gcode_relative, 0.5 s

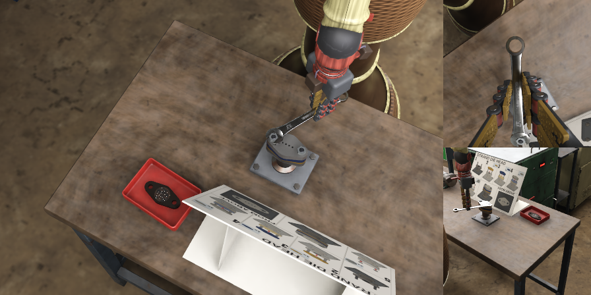R 458 -79 130, -2 -1 -100, 76 65 -2, 17. Camera 1139 -167 1356, -41 -8 -91, -15 99 -2

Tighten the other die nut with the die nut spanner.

G91 G1 X-20.9 Y2.3 Z1.9 A0.1 B0.1 C2.4 S0.0
